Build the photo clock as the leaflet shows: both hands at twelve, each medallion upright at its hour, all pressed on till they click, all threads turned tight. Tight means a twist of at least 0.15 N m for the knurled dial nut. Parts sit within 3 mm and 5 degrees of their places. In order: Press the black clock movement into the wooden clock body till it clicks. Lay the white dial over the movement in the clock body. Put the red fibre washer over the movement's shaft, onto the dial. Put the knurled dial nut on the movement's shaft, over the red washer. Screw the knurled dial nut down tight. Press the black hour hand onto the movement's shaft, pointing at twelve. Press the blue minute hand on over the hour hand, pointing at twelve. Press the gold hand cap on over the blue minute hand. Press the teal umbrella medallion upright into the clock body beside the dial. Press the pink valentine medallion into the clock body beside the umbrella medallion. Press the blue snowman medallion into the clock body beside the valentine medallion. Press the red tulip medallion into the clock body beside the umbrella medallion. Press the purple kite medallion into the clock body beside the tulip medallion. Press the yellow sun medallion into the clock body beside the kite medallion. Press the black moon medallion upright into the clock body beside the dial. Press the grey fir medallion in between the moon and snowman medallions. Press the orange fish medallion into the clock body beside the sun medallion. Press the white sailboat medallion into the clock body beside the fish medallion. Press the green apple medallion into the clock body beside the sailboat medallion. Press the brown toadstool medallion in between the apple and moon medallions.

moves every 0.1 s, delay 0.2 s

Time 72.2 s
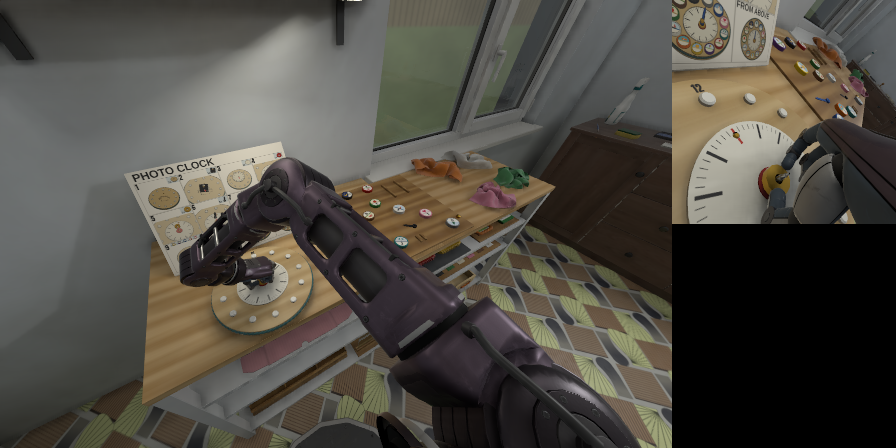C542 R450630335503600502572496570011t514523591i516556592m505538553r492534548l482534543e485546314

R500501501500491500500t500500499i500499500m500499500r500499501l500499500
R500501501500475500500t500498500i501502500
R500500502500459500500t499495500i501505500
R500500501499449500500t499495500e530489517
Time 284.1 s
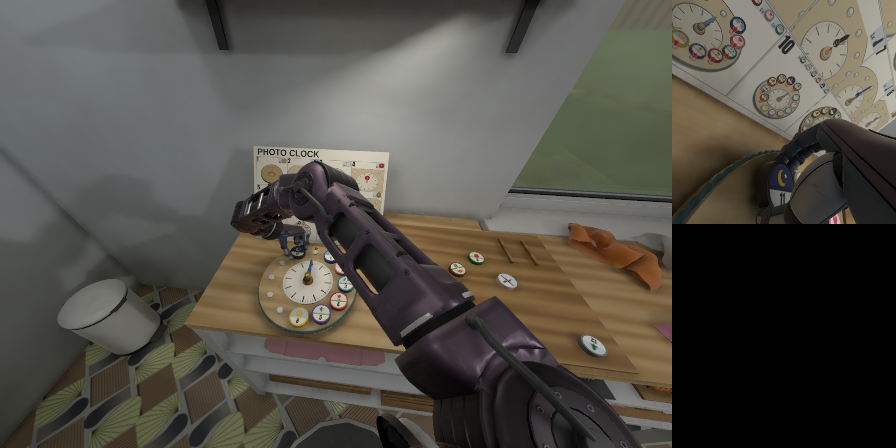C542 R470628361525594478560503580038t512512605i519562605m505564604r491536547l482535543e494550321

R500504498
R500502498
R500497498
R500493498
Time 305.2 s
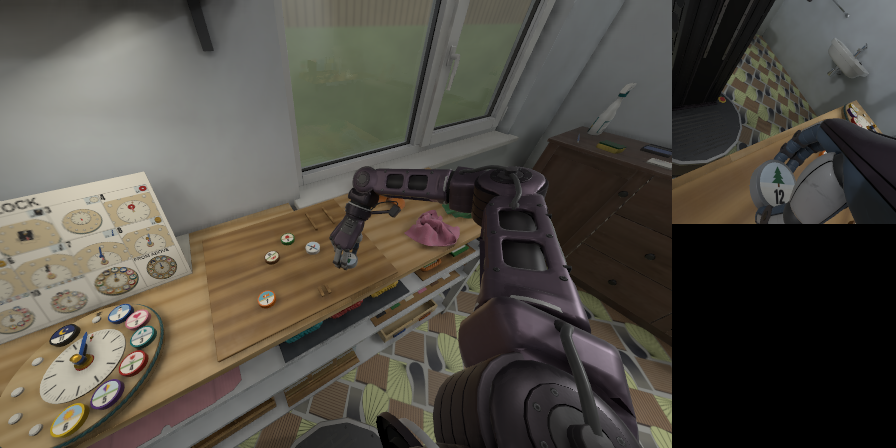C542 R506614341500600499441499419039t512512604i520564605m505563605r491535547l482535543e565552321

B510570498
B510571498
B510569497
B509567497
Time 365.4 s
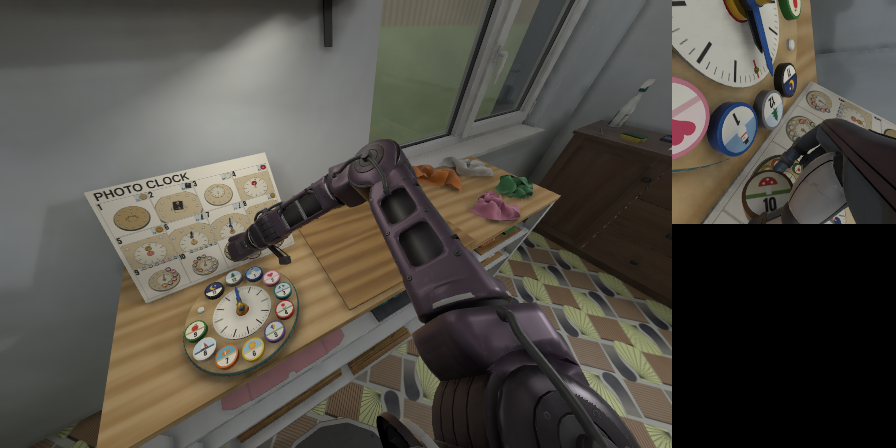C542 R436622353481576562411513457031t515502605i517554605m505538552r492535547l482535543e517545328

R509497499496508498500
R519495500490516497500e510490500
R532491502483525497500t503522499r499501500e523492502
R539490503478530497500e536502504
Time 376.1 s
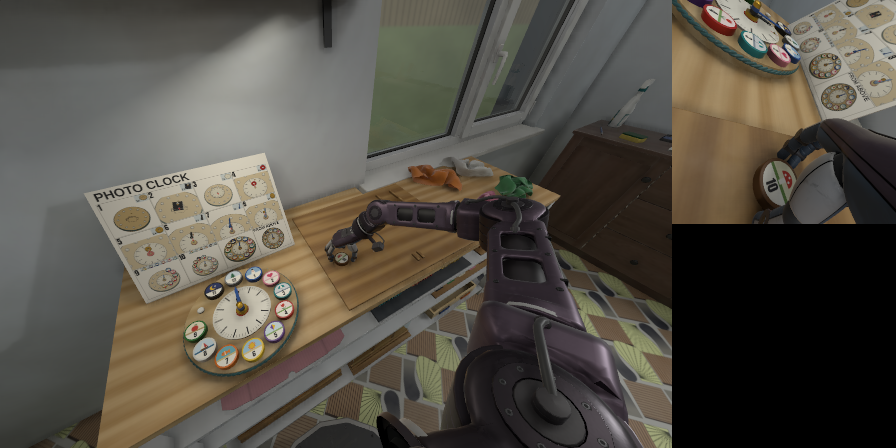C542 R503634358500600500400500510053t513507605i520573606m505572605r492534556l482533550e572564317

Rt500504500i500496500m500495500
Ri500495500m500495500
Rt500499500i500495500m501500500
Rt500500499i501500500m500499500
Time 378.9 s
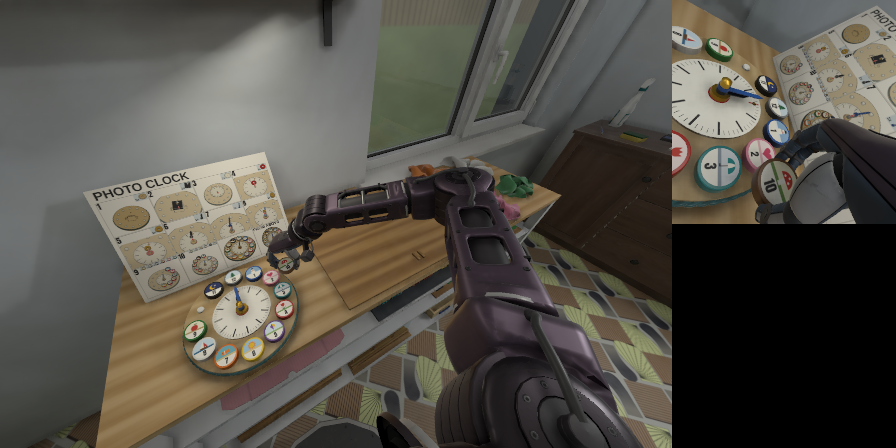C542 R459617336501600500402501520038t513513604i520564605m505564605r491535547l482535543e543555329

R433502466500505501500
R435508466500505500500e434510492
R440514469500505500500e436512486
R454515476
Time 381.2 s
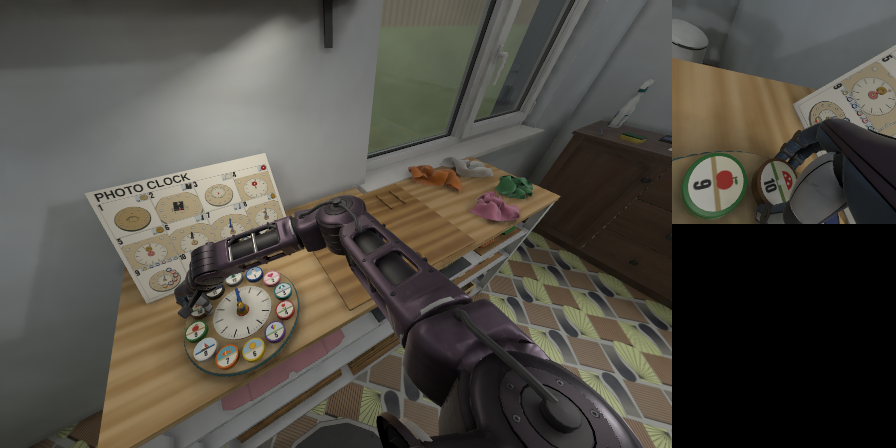C542 R416629315500600491405503531038t513513604i520564605m505564605r491535547l482535543e502568323

R500500499t500496500i500504500m500504500
R500492499i500505500m500505500
R501485498t500497500
R507485496503500501500
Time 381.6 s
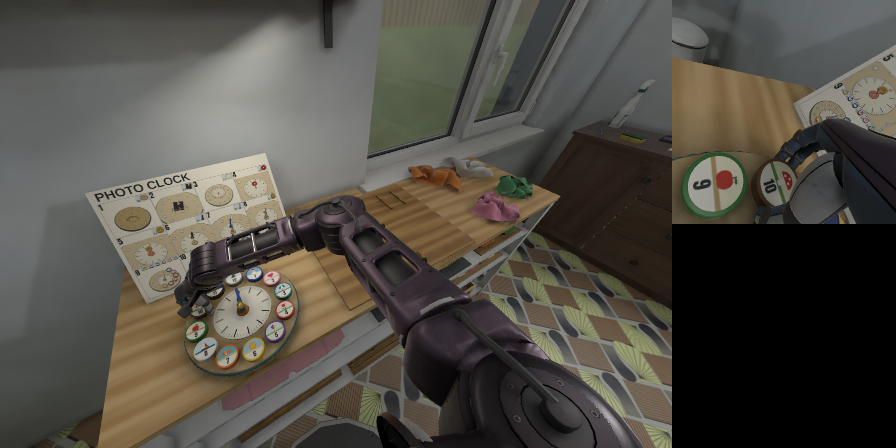C542 R416629315501600491405504531044t513510604i520567605m505566604r491535547l482535543e502567323

R514492494505500501500r500500502l500499503
R518499493506500501500t500501500r500499503e514496506
R517502492506500500500m500500501r501498504
R511506494t499501500i499500500r500499505l501498503
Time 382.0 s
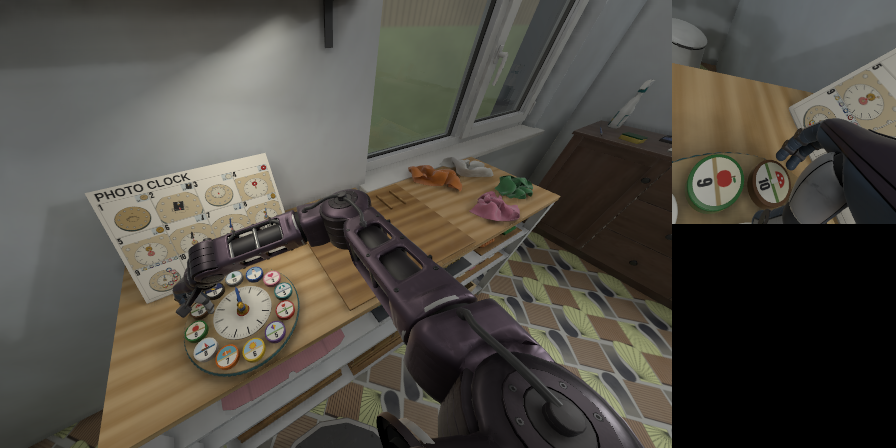C542 R419625314500600495405501531049t513508604i520570605m505569605r491535549l482534545e506565325

R505509497502500500500l501499503
R501512499l501499502
R501513499m500501500r500500502l500500501
R501514499l500500501
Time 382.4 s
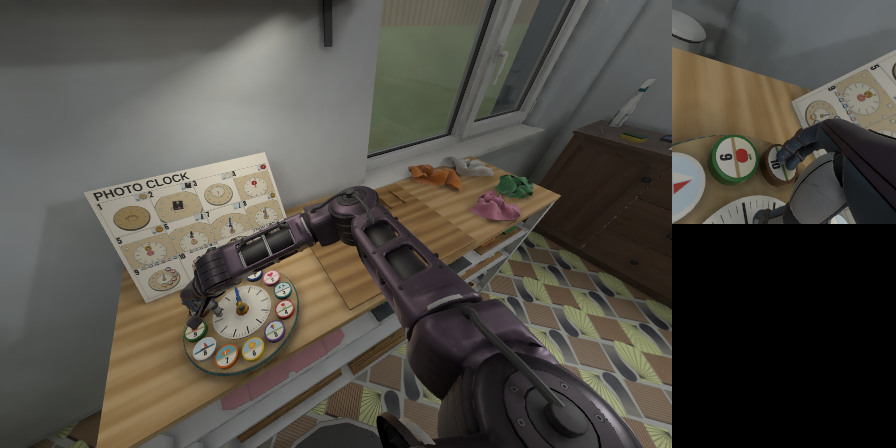C542 R423626313499600500405499531048t513509604i520570605m505569605r491534554l482532548e508565326

R501512500i500499500m500501501
R500504500
R500495500
R500486500
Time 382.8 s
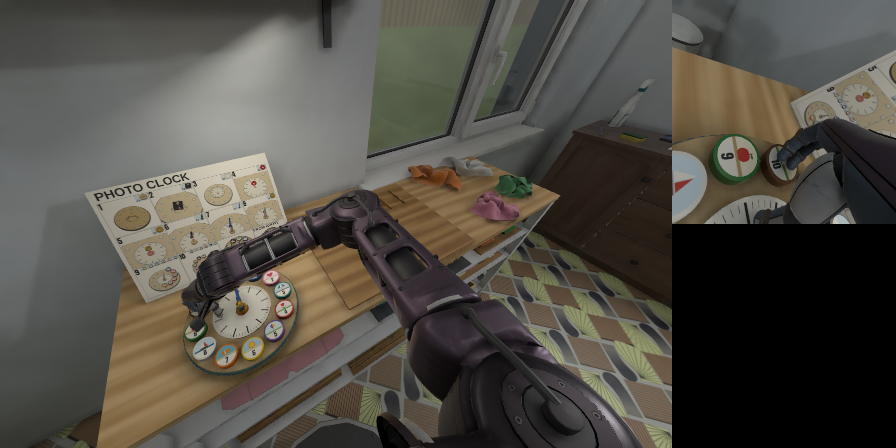C542 R422626313497600501405497531049t512509604i520570605m505569604r492533555l482532549e508566326

R500479499
R500484498
hold
hold
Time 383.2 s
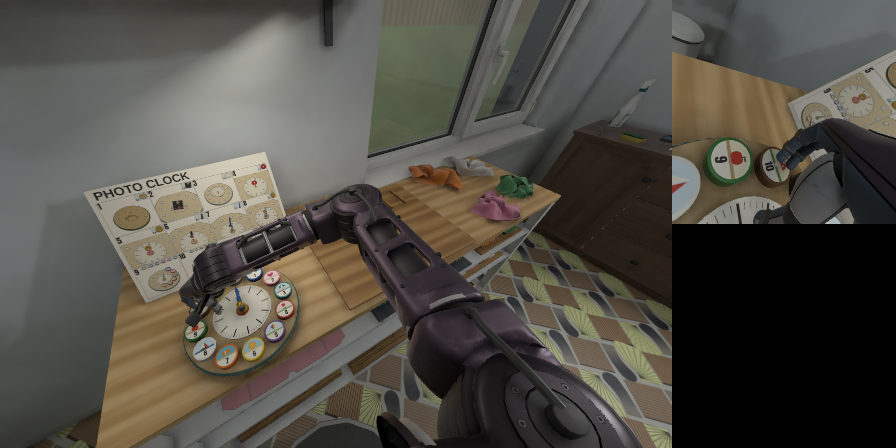C542 R423621313499600500405499531048t512509604i520569605m505570605r492533555l482532550e509562326

Ri500501500
hold
R501494499t500488500i500512500m500511500
R503485500t500484500i500516500m500516500e503487502
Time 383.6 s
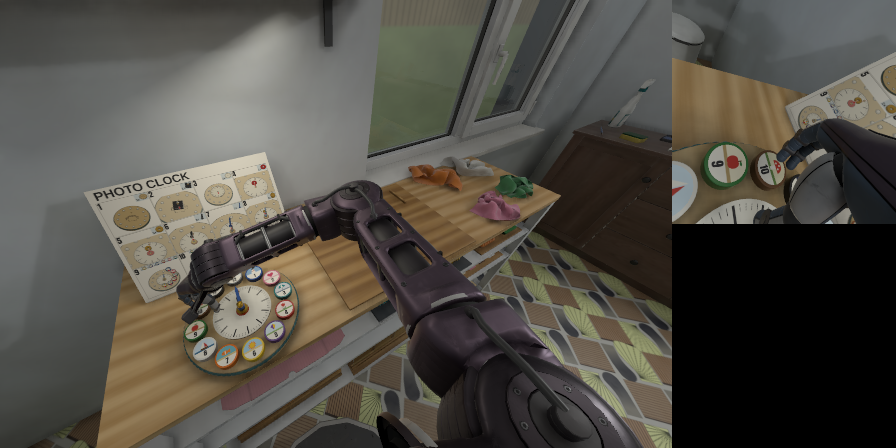C542 R423620313500600500405500531048t512509604i520570605m505570605r492533555l482532550e509562326

R512483504
R526489510
R542492517
R553487523
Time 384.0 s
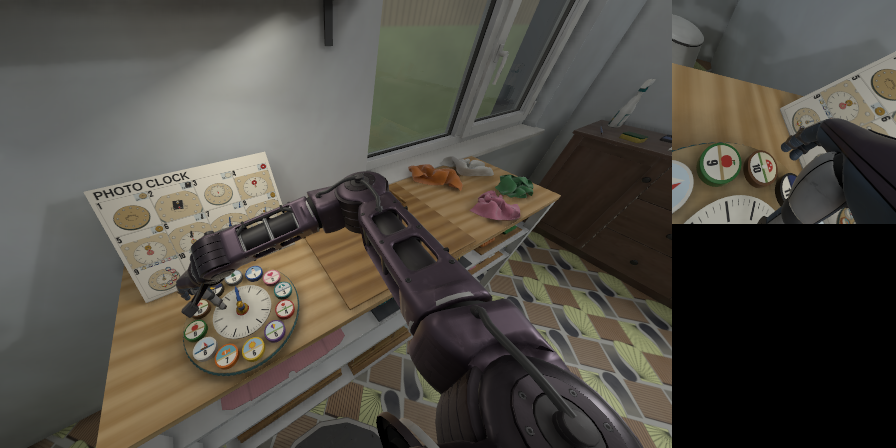C542 R430615316499600500405499531080t512493604i520586605m505586605r492534555l482532550e514557328

R559481525
R561479526500500499500
R561481525e566482493
R559483524e561485488
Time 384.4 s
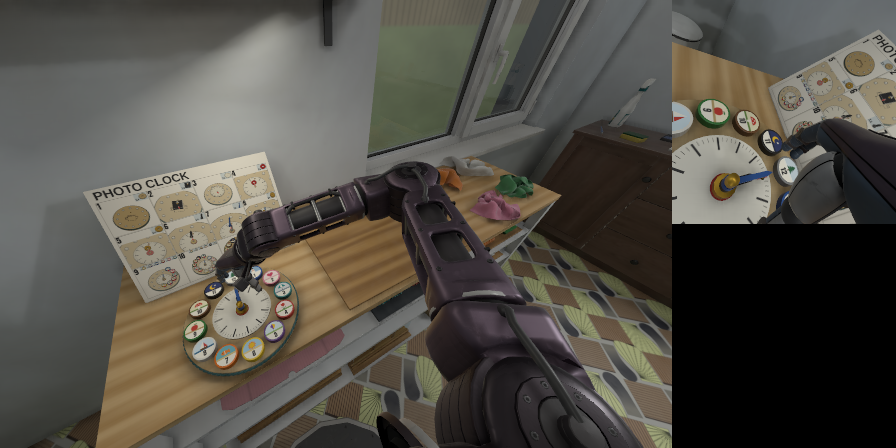C542 R450609324499600500405499531080t512493604i520586605m505586605r492534555l482532550e537554329

R551487521e553489486
R538492516
R522495509
R509498504
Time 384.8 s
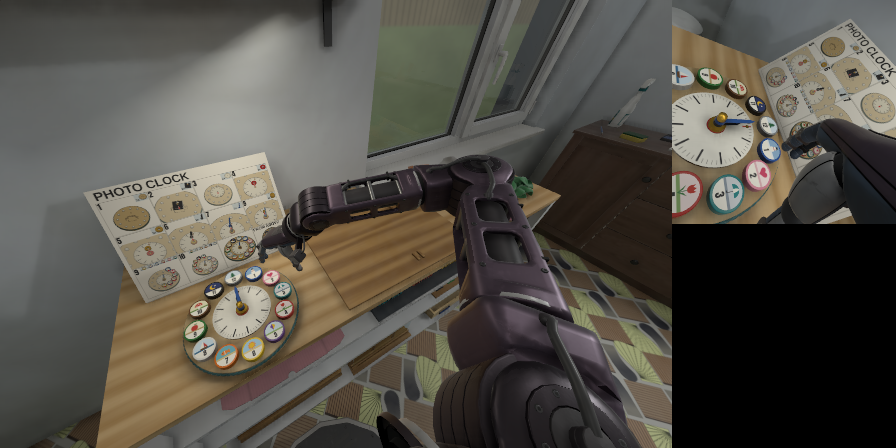C542 R469604333499600500405499531080t512493604i520586605m505586605r492534555l482532550e558549325

hold
hold
hold
hold
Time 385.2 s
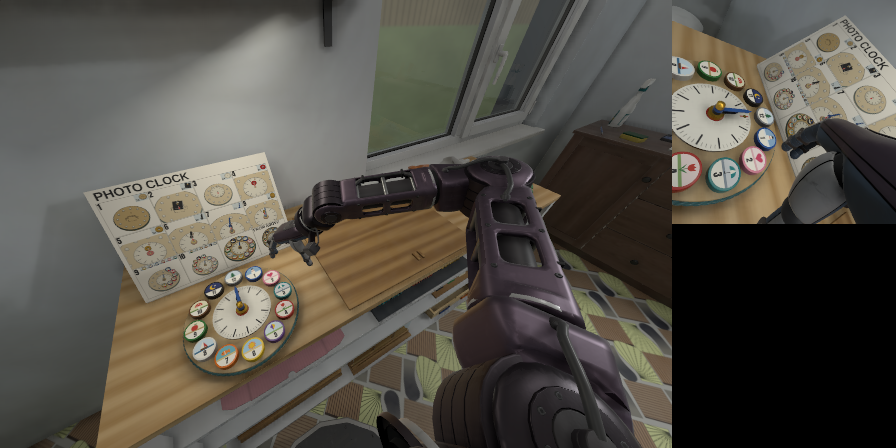C542 R472604334500600500405500531080t512493604i520586605m505586605r492534555l482532550e560549324

hold
hold
hold
hold
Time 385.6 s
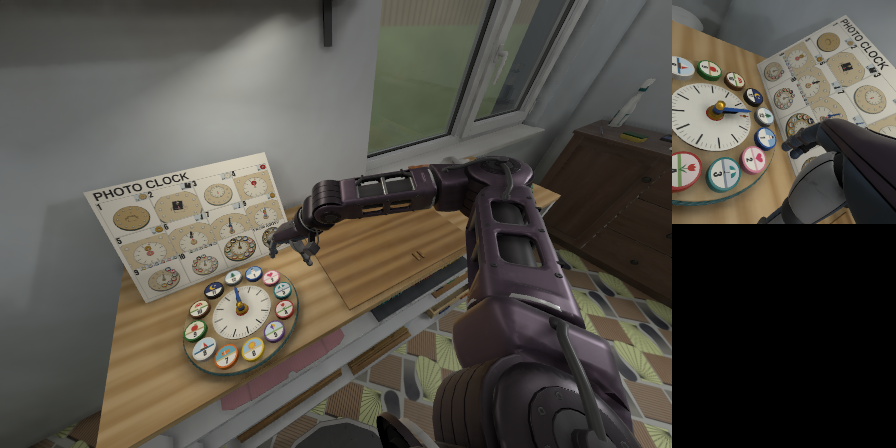C542 R472604334500600500405500531080t512493604i520586605m505586605r492534555l482532550e560549324

hold
hold
hold
hold
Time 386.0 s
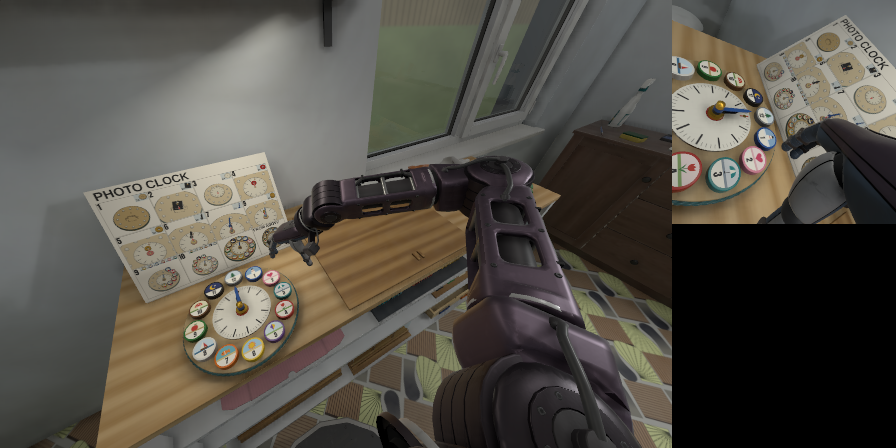C542 R472604334500600500405500531080t512493604i520586605m505586605r492534555l482532550e560549324

done
